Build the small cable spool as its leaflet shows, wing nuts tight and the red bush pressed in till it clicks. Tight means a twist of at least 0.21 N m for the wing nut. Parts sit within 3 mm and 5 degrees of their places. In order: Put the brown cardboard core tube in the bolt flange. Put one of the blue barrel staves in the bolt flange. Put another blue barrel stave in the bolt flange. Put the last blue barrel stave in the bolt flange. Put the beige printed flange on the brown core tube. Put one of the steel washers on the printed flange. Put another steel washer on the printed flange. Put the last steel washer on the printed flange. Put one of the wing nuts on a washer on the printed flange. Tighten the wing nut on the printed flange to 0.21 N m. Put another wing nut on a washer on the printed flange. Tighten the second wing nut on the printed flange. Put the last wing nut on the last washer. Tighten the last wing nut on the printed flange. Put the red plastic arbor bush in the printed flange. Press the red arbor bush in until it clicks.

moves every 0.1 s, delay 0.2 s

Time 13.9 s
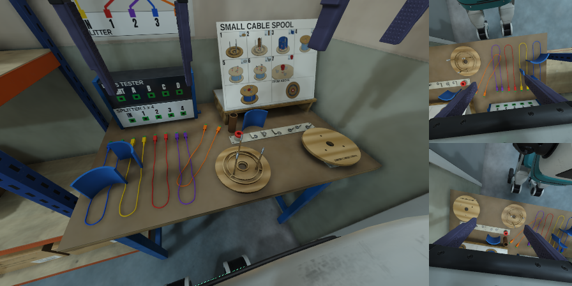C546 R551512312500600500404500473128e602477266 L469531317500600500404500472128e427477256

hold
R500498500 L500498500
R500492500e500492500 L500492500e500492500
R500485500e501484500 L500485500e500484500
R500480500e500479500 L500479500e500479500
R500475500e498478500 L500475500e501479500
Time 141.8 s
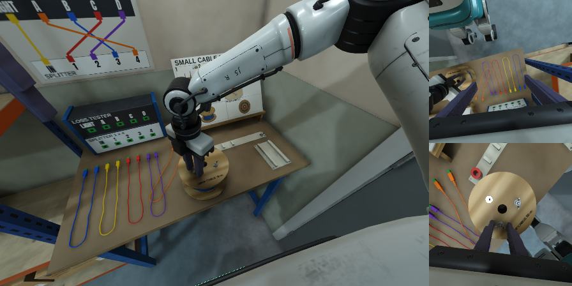C546 R483602316500600500588500453034e550502310 L422531288500600500404500472128e388483224

R500500500500443500500
R499500500500443500500e504508504
R500500500500442500500
R500500500500442500500
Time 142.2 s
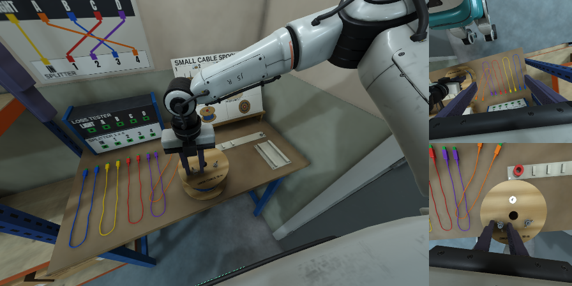C546 R483603316500600500593500538034e553507313 L422531288500600500404500472128e388483224

R500500500500443500500
R500500500500443500500
R500500500500442500500
R500500500500442500500e502507502
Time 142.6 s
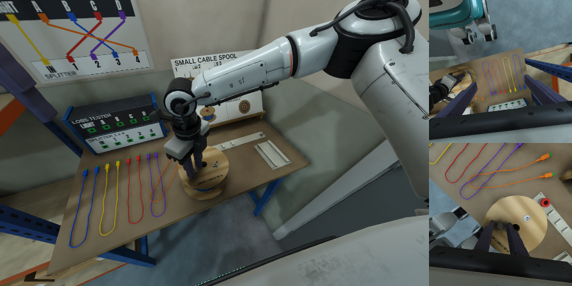C546 R483603316500600501530499595034e555513315 L422531288500600500404500472128e388483224

R500500500500443500500
R500500500500443499500
R500500500500442499500
R500500500500442500500e501507502
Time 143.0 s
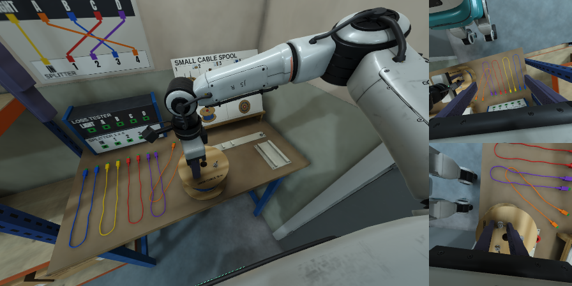C546 R483602316500600501445500583034e556516316 L422531288500600500404500472128e388483224

R500500500499443500500
R500500500500443500500
R500500500500442500500
R500500500500442499500e500505501
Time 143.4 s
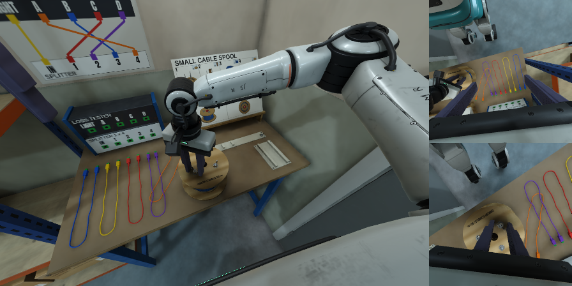C546 R483603316500600500401500510034e557520317 L422531288500600500404500472128e388483224

R500500500500447499500
R500500500500455500500
R500500500500470500466
R500500500500487500500
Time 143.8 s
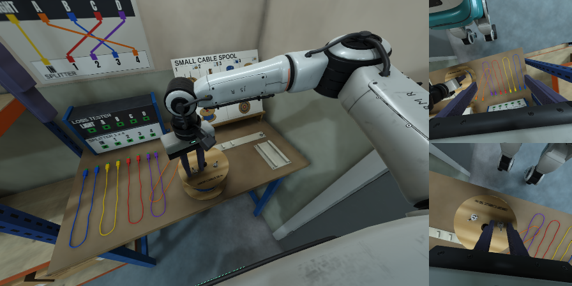C546 R483602316500600500423500436034e557523317 L422531288500600500404500472128e388483224

hold
hold
hold
hold
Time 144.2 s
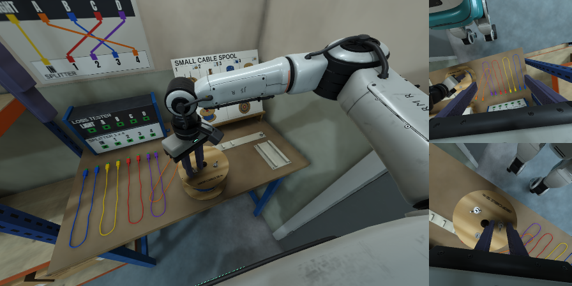C546 R483602316500600500431500427013e557523318 L422531288500600500404500472128e388483224

hold
hold
R500500500500512500500e498495499
R500501500500534500500
R500501500500549500500
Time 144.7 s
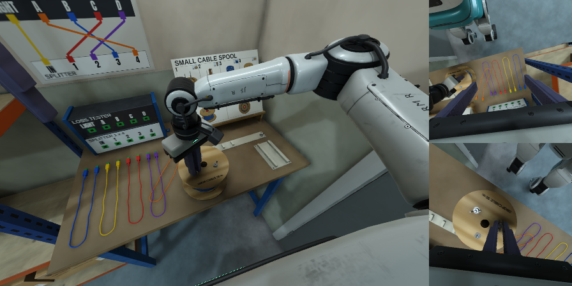C546 R483602316500600500426500433013e557522317 L422531288500600500404500472128e388483224

R500501500500553500500
R500501500500554500500
R500501500500554500500e498491498
R500501500500554500500
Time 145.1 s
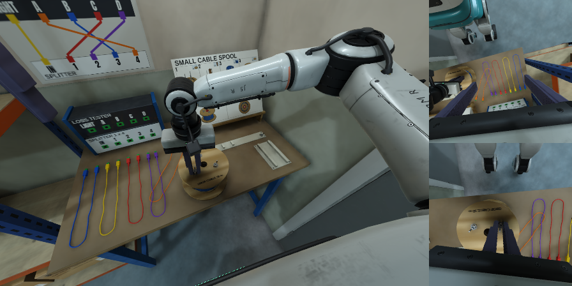C546 R483602316500600500400500505013e557520317 L422531288500600500404500472128e388483224

R500501500500554500500
R500501500500554500500
R500501500500554500500
R500501500500554500500
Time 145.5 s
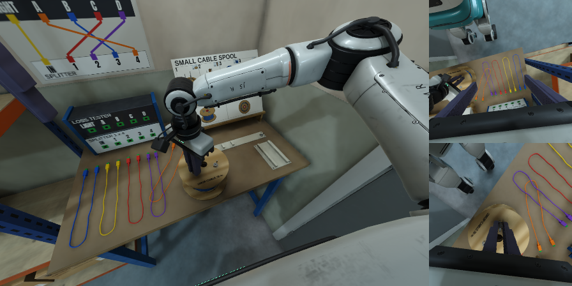C546 R483603316500600500436500577013e556517316 L422531288500600500404500472128e388483224

R500501500500554500500e497490497
R500501500501554500500
R500501500501554500500
R500501500500554500500
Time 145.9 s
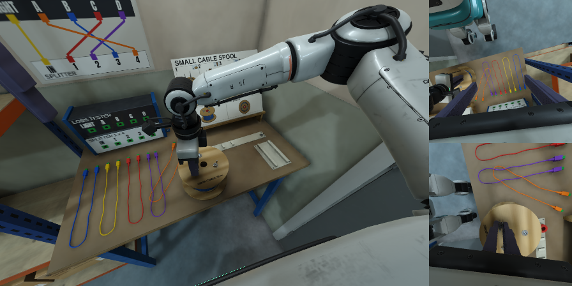C546 R483603316500600500513500599013e555513315 L422531288500600500404500472128e388483224

R500501500500554500500
R500501500500554500500e496489496
R500501500500554500500
R500501500501554500500
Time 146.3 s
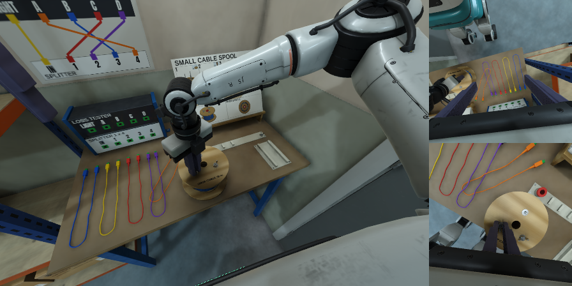C546 R483603316500600500582500557013e553509314 L422531288500600500404500472128e388483224

R500501500501554500500
R500501500500554500500
R500501500500554500500e493487493
R500501500500549500500
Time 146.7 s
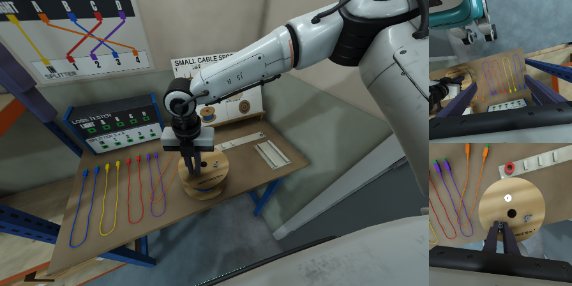C546 R483603316500600500598500478013e551505312 L422531288500600500404500472128e388483224

R500501500500541500500
R500501500500529500500
R500501500500513500500
hold
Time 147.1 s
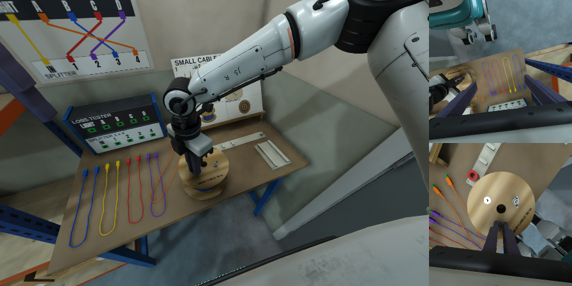C546 R483603316500600500566500425013e549500309 L422531288500600500404500472128e388483224

hold
R500501500500500500521
hold
hold
hold
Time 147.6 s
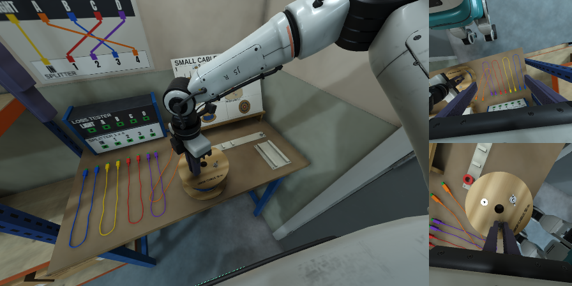C546 R483603316500600500564500423013e549500309 L422531288500600500404500472128e388483224

hold
hold
R500500500500495500500
R500500500500475500500
R500500500500454500500
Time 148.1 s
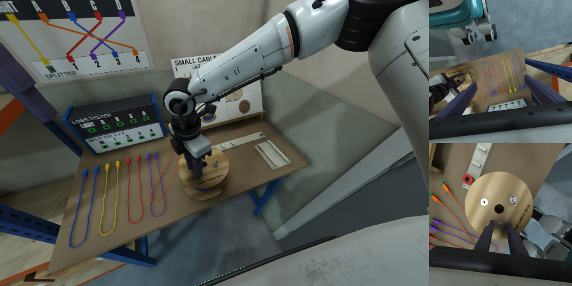C546 R483603316500600500565500424034e549500309 L422531288500600500404500472128e388483224

R500500500500444500500
R500500500500442500500
R500500500500442500500
R500500500500443500500e504509504
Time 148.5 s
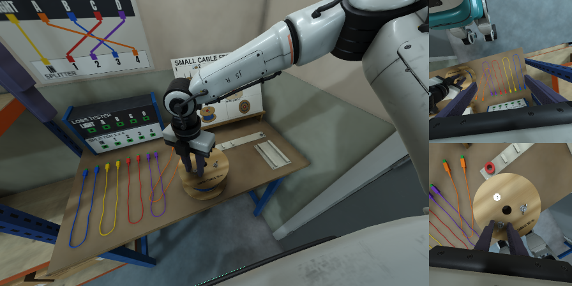C546 R483603316500600500599500483034e552506312 L422531288500600500404500472128e388483224

R500500500500443500500
R500500500500442500500
R500500500500442500500
R500500500500443500500
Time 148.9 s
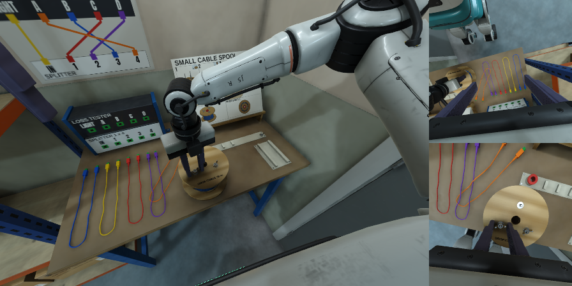C546 R483603316500600500575500566034e554511314 L422531288500600500404500472128e388483224

R500501500500443500500e502506502
R500501500500442500500
R499500500500442500500
R500500500500443500500
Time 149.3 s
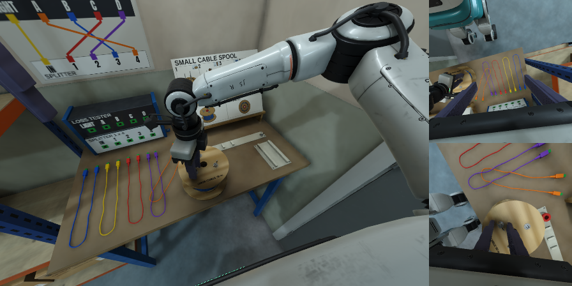C546 R483603316500600501497499600034e555514315 L422531288500600500404500472128e388483224

R500500501500443500500
R500500500500442499500
R500500500500442499500e500504501
R500500500500442500500
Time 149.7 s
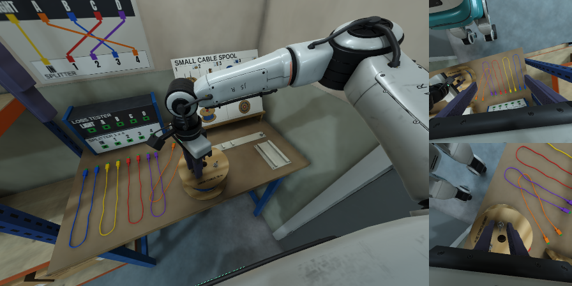C546 R483603316500600500421499561034e556519317 L422531288500600500404500472128e388483224

R500500500500443500500
R500500500500444500500
R500500500500451500500
R500500500500461499482e498500500
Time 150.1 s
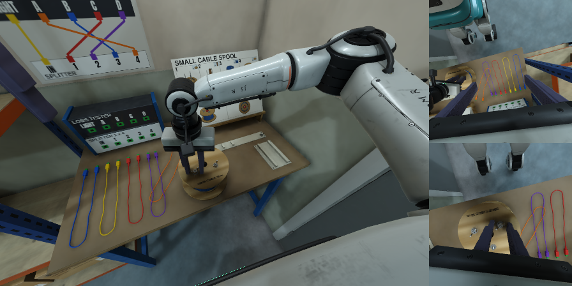C546 R483603316500600500403500478034e557522317 L422531288500600500404500472128e388483224

R500500500500478499500
R500500500500493500500
hold
hold
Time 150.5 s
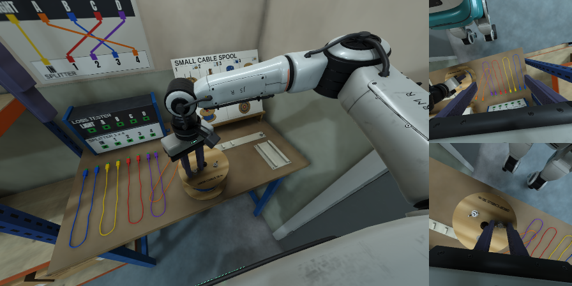C546 R483603316500600500424500435034e557522317 L422531288500600500404500472128e388483224

hold
R500500500500504500500
R500500500500525500500
R500501500500547500500
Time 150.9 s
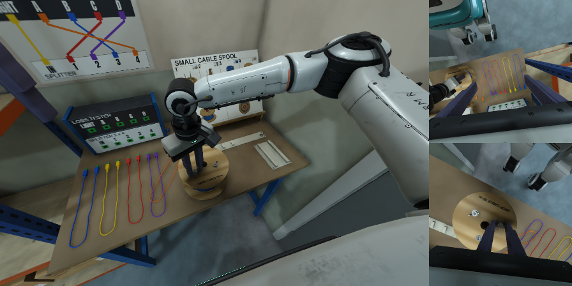C546 R483603316500600500423500436027e557522317 L422531288500600500404500472128e388483224

R500501500500556500500
R500501500500557500500
R500501500500557500500e498491498
R500501500500558500500
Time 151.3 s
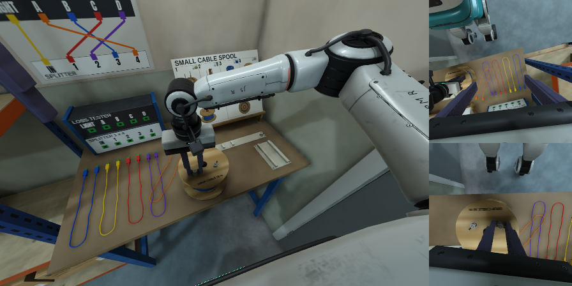C546 R483603316500600500400500500027e557521317 L422531288500600500404500472128e388483224

R500501500500558500500
R500501500500558500500
R500501500500558500500
R500501500500557500500e498489497
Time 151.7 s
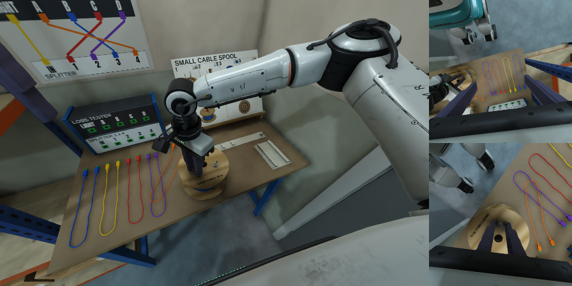C546 R483603316500600500437500577027e556517316 L422531288500600500404500472128e388483224

R500501500500557500500
R500501500500558500500
R500501500500558500500
R500501500500558500500
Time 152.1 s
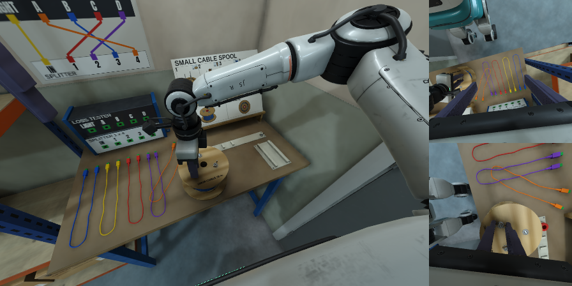C546 R483603316500600500519500598027e555513315 L422531288500600500404500472128e388483224

R500501500500558500500
R500501500500557500500e495488495
R500501500500557500500
R500501500500558500500
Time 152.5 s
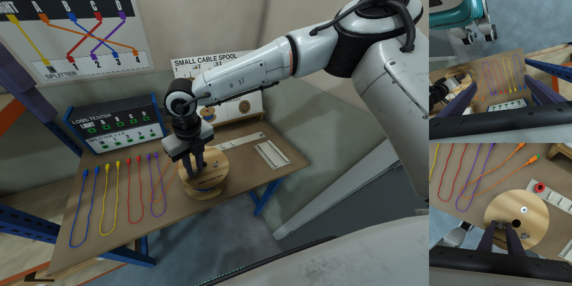C546 R483603316500600500588500547027e553509313 L422531288500600500404500472128e388483224

R500501500500558500500
R500501500500556500500
R500501500500549500500
R500501500500539500500
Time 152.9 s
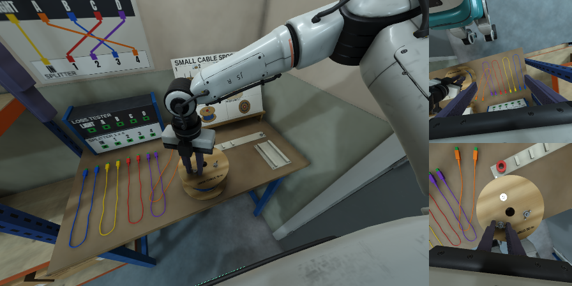C546 R483603316500600500592500462027e551504311 L422531288500600500404500472128e388483224

R500501500500522500500
R500501500500507500500
hold
hold
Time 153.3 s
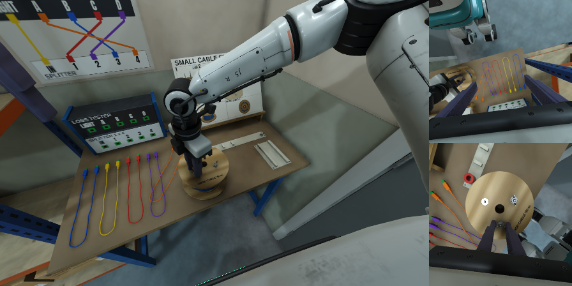C546 R483603316500600500564500424027e550501310 L422531288500600500404500472128e388483224

R500501500500500500510
R500501500500500500507
hold
hold
R500500500500486500500e500500500
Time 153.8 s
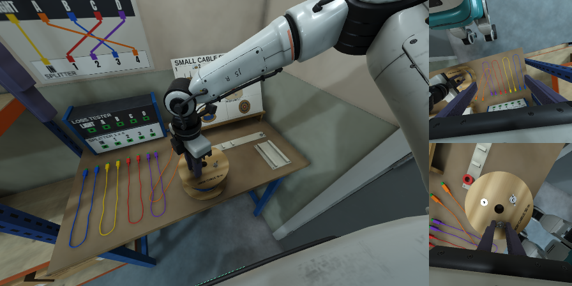C546 R483603316500600500564500423037e550501310 L422531288500600500404500472128e388483224

R500499500500462500500
R500499500500447500500
R500500500500443500500
R500500500500443500500
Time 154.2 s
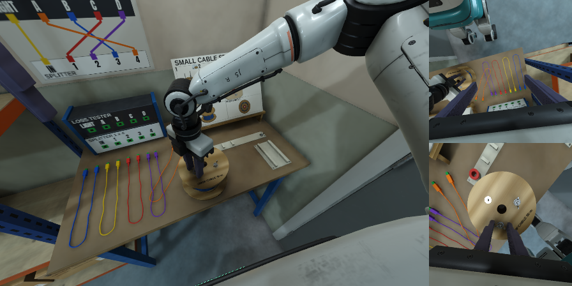C546 R483603316500600500588500452034e551504311 L422531288500600500404500472128e388483224

R500500500500443500500
R500500500500442500500e504509504
R500500500500442500500
R500500500500442500500
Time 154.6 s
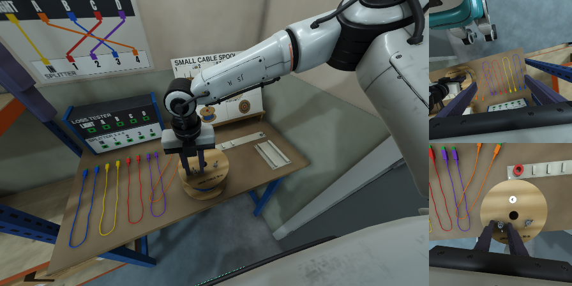C546 R483603316500600500593500537034e553509314 L422531288500600500404500472128e388483224

R499500500500443500500
R500500500500443500500
R500500500500442500500e503506502
R500500500500442500500
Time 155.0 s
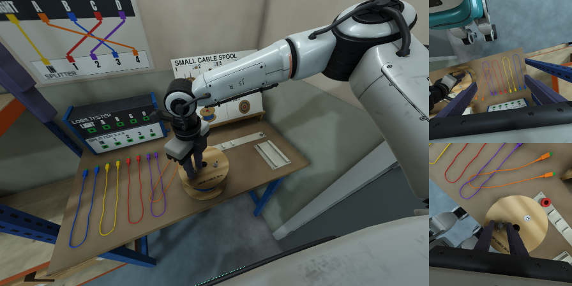C546 R483603316500600500530500595034e555514315 L422531288500600500404500472128e388483224

R500500500500443500500
R500500500500443500500
R500501500500442500500
R500500500500442500500e501505501
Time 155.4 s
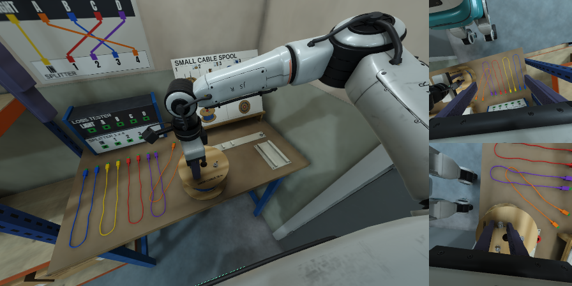C546 R483603316500600501445499584034e556518316 L422531288500600500404500472128e388483224

R500500500500442499500
R500499501500443499500
R500500500500443500500
R500501500500447500500
